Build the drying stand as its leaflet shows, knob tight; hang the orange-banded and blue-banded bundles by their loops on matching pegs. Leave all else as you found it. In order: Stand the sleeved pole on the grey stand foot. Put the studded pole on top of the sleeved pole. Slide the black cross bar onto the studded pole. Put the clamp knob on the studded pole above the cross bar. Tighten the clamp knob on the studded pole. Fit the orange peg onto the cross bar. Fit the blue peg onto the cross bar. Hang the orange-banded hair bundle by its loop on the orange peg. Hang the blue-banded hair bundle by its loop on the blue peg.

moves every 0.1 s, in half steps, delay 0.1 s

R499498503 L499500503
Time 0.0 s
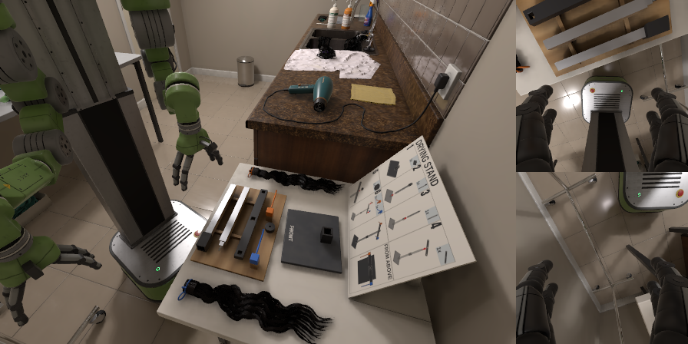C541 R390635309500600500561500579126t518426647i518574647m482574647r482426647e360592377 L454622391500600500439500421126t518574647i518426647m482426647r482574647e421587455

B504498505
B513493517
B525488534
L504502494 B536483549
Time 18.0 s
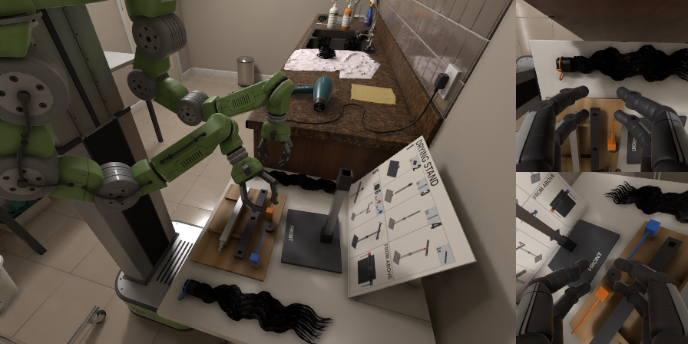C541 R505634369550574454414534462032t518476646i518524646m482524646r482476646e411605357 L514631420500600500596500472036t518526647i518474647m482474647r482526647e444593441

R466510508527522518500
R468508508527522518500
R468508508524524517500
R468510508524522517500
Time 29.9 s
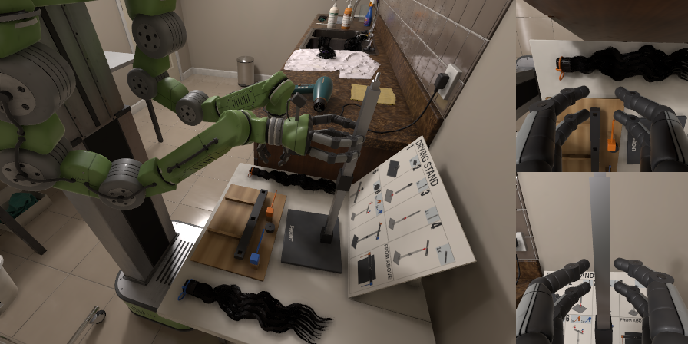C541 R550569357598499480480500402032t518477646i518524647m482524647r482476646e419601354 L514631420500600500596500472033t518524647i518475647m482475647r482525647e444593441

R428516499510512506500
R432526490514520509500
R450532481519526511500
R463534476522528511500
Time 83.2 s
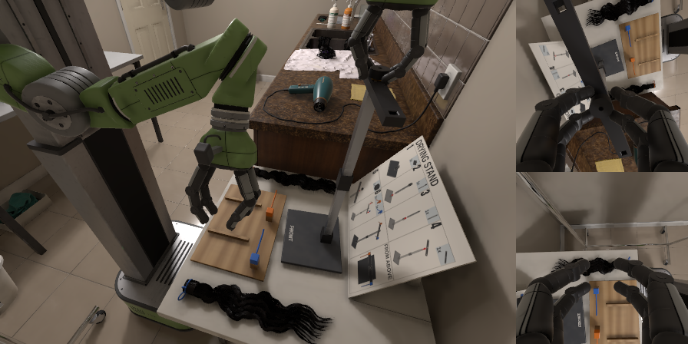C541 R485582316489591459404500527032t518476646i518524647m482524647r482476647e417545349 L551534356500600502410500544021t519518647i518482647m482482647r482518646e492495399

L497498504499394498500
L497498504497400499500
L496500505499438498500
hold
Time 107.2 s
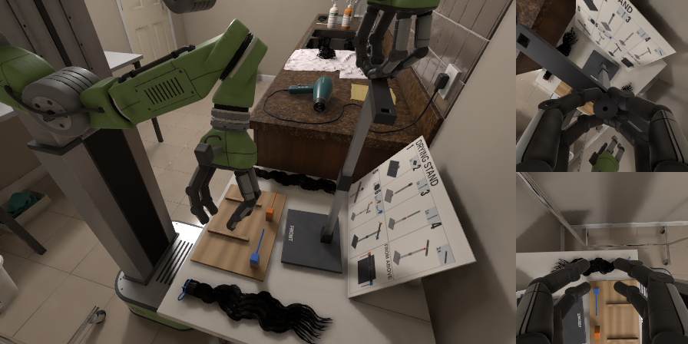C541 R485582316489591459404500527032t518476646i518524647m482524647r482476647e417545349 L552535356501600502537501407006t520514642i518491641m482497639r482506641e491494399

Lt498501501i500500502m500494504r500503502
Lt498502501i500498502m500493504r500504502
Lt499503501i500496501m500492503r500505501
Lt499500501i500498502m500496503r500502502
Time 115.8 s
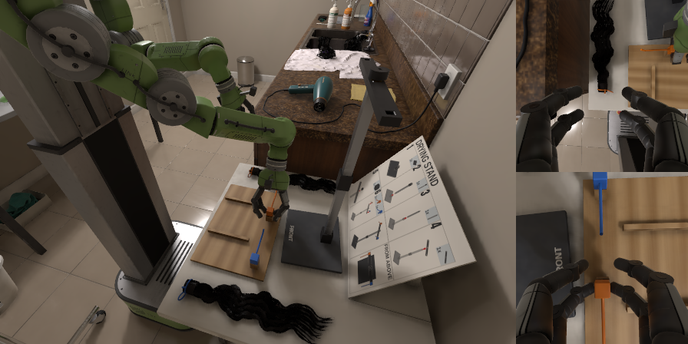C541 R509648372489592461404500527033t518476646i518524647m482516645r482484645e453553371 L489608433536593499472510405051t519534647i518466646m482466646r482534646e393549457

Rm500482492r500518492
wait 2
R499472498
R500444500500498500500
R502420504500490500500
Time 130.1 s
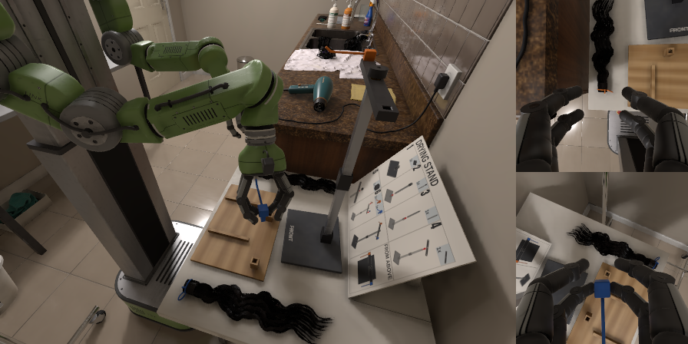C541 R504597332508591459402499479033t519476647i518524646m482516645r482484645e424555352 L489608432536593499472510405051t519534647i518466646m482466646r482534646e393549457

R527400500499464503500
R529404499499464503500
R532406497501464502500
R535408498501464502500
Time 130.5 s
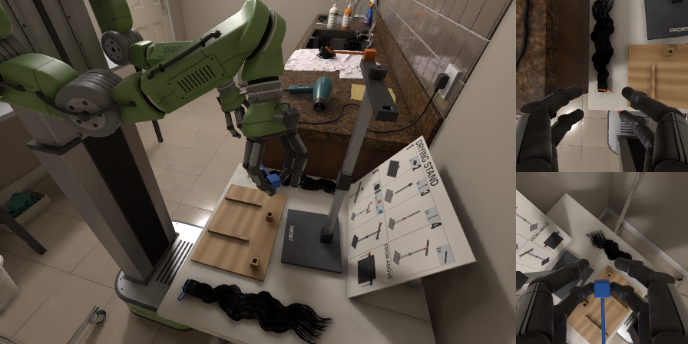C541 R510575332518591463412498453033t519476647i518524646m482516645r482484645e428546352 L489608432536593499472510405051t519534647i518466646m482466646r482534646e393549457

R537410497500464500500
R540412495500462500500
R544414493500462500500
R546416494500464500500
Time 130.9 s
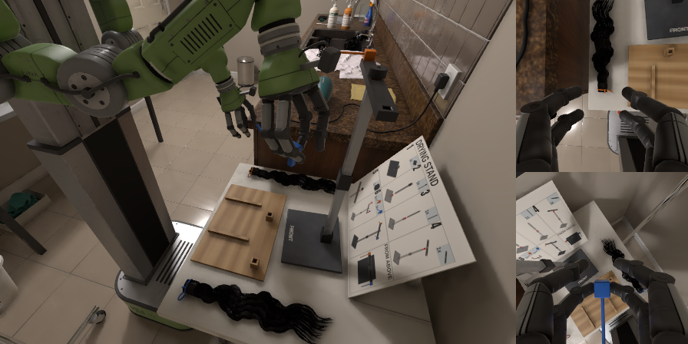C541 R519556332526591469429497430033t519476647i518524646m482516645r482484645e436536351 L489608432536593499472510405051t519534647i518466646m482466646r482534646e393549457

R546418494500464500500
R547418491502462499500
R548420493502462499500
R550422492500464500500
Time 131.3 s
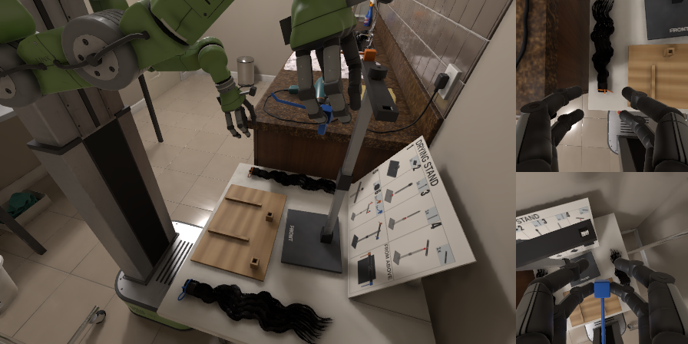C541 R530538330533592478451497413033t519476647i518524646m482516645r482484645e446523348 L489608432536593499472510405051t519534647i518466646m482466646r482534646e393549457

R554434490500468500500
R554450488502474499500
R552478487501484497500
R543500487
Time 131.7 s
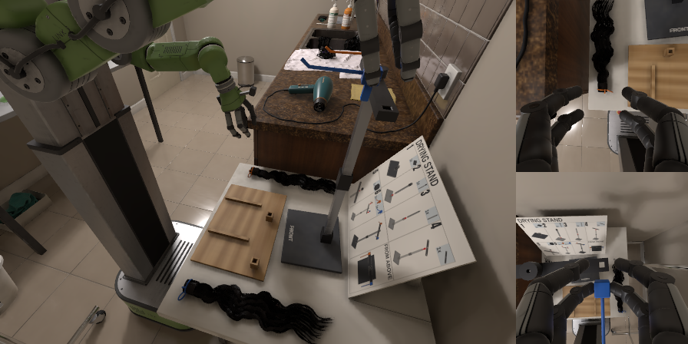C541 R543524329536593487474497404033t519476647i518524646m482516645r482484645e457509344 L489608432536593499472510405051t519534647i518466646m482466646r482534646e393549457

R521506493501498497500
R504502500
hold
hold
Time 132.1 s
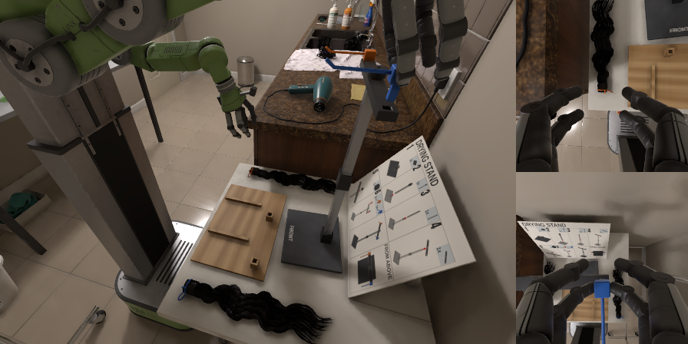C541 R549524327537592489477497403033t519476647i518524646m482516645r482484645e461507343 L489608432536593499472510405051t519534647i518466646m482466646r482534646e393549457

hold
hold
R497504499
R497506499499500498500
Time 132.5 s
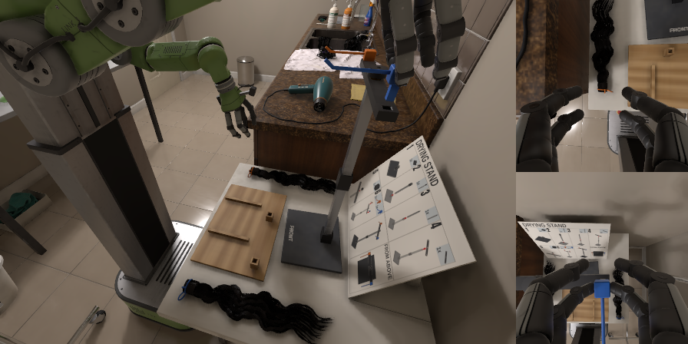C541 R549524327537592489477497403033t519476647i518524646m482516645r482484645e461508343 L489608432536593499472510405051t519534647i518466646m482466646r482534646e393549457

R497508499500500496500
R496510500
R495508498
R497510499
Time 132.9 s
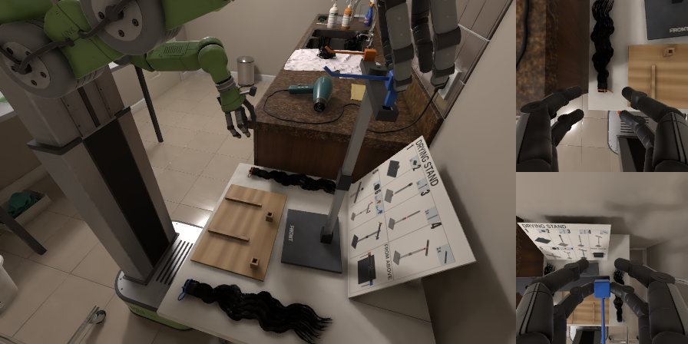C541 R549526327539591489477498403033t519476647i518524646m482516645r482484645e460511343 L489608432536593499472510405051t519534647i518466646m482466646r482534646e393549457

R498510501
R498510501
R497508499
R497508499
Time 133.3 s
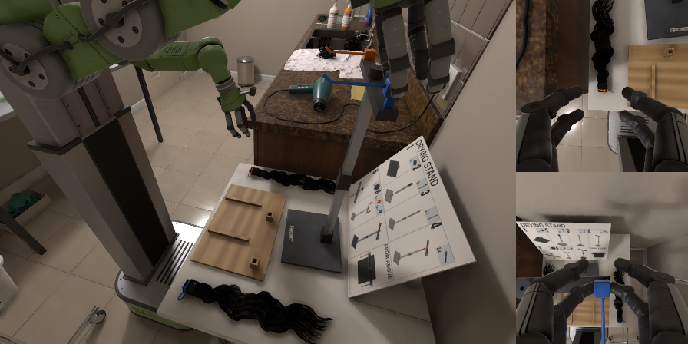C541 R549528327539591489477498403033t519476647i518524646m482516645r482484645e460512343 L489608432536593499472510405051t519534647i518466646m482466646r482534646e393549457

R496508500
R496510500
R497508499
R497508499
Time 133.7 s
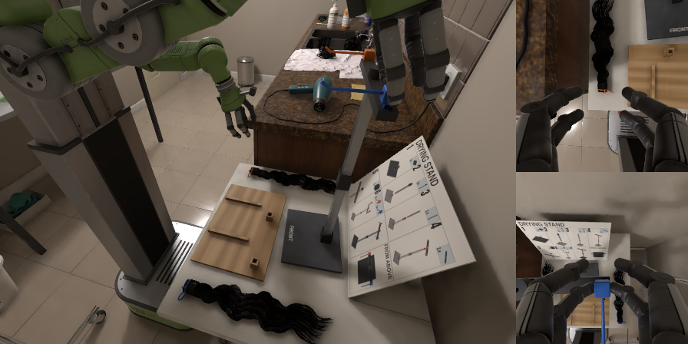C541 R549530327539591489477498403033t519476647i518524646m482516645r482484645e459514343 L489608432536593499472510405051t519534647i518466646m482466646r482534646e393549457

R498508501
R498508501
hold
R496502500
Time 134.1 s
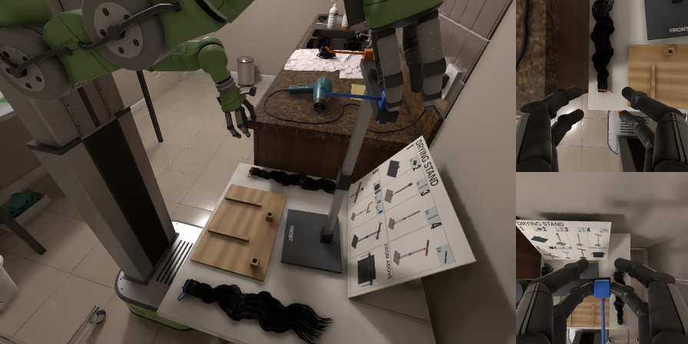C541 R549532327539591489477498403033t519476647i518524646m482516645r482484645e459515343 L489608432536593499472510405051t519534647i518466646m482466646r482534646e393549457

hold
hold
hold
Rt500488500i500512500m500508500r500492500
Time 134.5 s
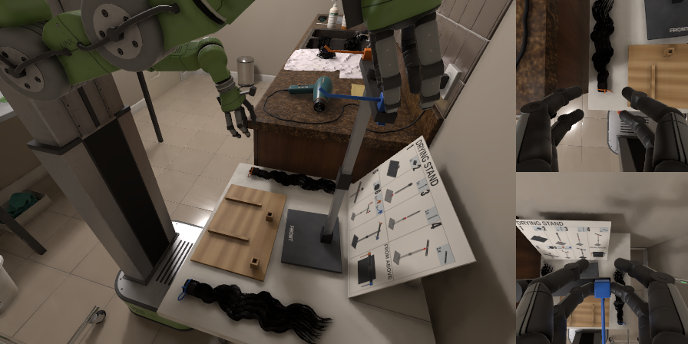C541 R549533327539591489477498403033t519476647i518524646m482516645r482484645e459516343 L489608432536593499472510405051t519534647i518466646m482466646r482534646e393549457

Rm500512500r500488500
Ri500510500m500511499r500489499
Rm500513500r500488500
Rm500513500r500486500
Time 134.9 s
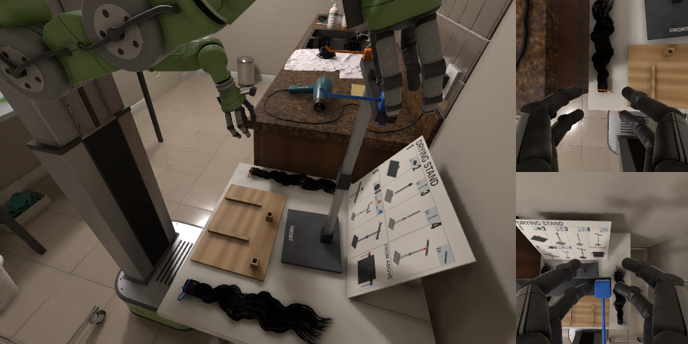C541 R549533327539591489477498403055t519464647i518535646m482526645r482476644e459516343 L489608432536593499472510405051t519534647i518466646m482466646r482534646e393549457

Rm500509500r500483501
Rm500504500r500481501
Rr500481500
Rr500486501
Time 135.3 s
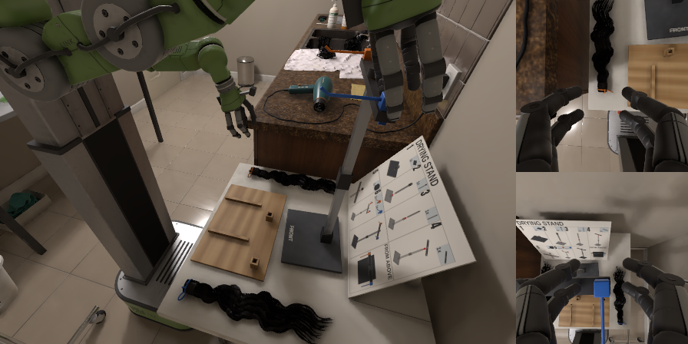C541 R549532327539591489477498403056t519464647i518536646m482536645r482460644e459516343 L489608432536593499472510405051t519534647i518466646m482466646r482534646e393549457

Rr500495502
Rr500506502
Rr500507502
hold
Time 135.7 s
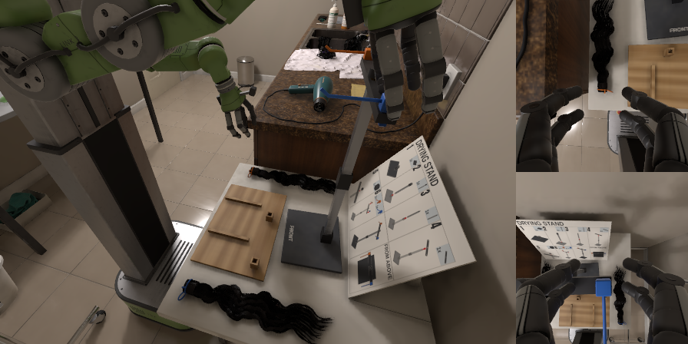C541 R549532327539591489477498403056t519464647i518536646m482536645r482455646e459515343 L489608432536593499472510405051t519534647i518466646m482466646r482534646e393549457

hold
hold
hold
R487476500t500501500i500499500m500500501r500501500 L507520501t500499500i500501500m500501500r500499500
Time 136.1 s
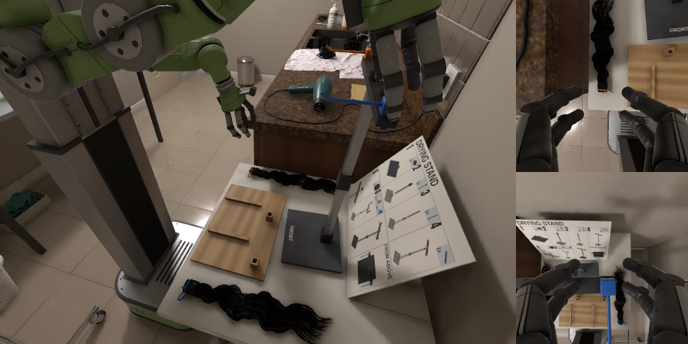C541 R549533327539591489477498403056t519464647i518536646m482536645r482459646e459516343 L489608432536593499472510405051t519534647i518466646m482466646r482534646e393549457

R473454496m500499502r500505500 L516544501502502499500
R458460466499500498500r500505500 L521562502504502498500t500490498i500514497m500514497r500486497
R445484432m500499501r500505500 L525574501504500498500t500498500i500502500m500502500r500498500
R437508418t500503500i500496500m500496500 L527580500504500498500t500494499i500508499m500508499r500492499
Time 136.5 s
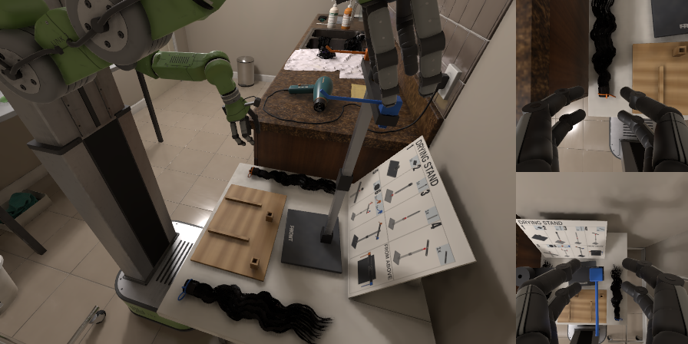C541 R542526322540591488477498403054t519465647i518535646m482535647r482462647e456513341 L493619433536593501471512405040t519529646i518472645m482472645r482528645e396552456

R435526421498500501500t499500500i500500501m500499500r500502500 L527580500504500498500t500501501i500497502m500497502r500503502
R430548444497502504500t500499500i500501500 L525574501504500498500m500498501
R429568471497502504500t500499500i500502500m500501500 L523566502r500503501
R429580498496502505500 L519554502501500497500i500499500
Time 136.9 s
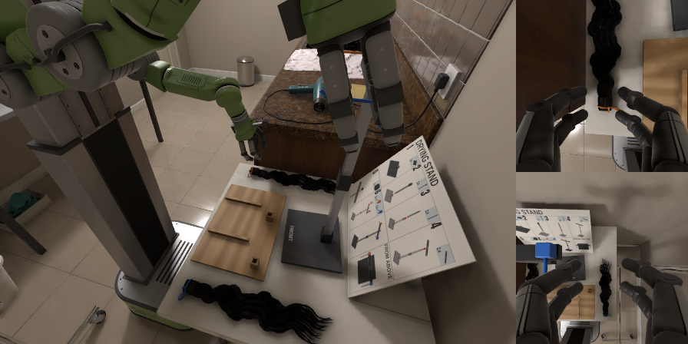C541 R528534307539591487476497403054t518465647i518535647m482534647r482464647e446520336 L500636433537593503472515405041t519528646i518472647m482472647r482528647e404559453

R432582512496502505500m500501500 L513538503
R432584517496502505500 L505520502
R432586517496502505500
R431586515496502505500
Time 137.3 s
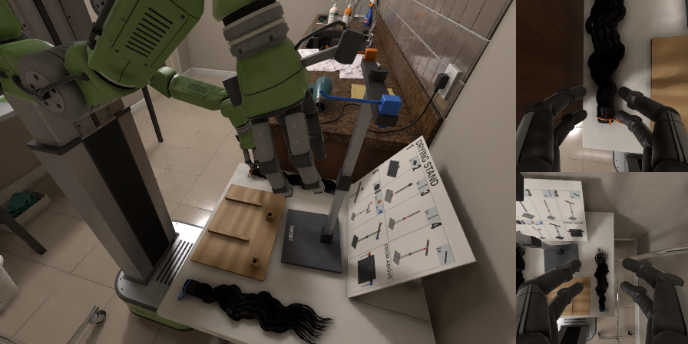C541 R513552310537591484475493403054t518465647i518535647m482534647r482464647e430534340 L502643433538593504472515405041t519529647i518471647m482471647r482529647e408562452

R430584513496502505500
R430580516496502505500
R428578517496502505500 L498500501
R428578517496502505500
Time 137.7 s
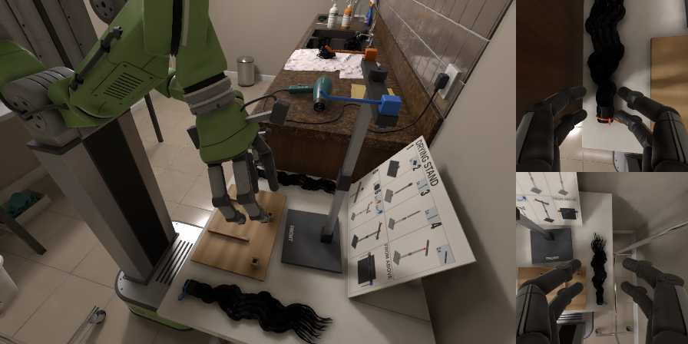C541 R498570313535592480474489404054t518465647i518535647m482535647r482464647e413545347 L502643433538593504472515405041t519529647i518471647m482471647r482529647e408562451

R426576518496502505500
R423574517496502505500
R421574518496502505500
R421572518495504503500
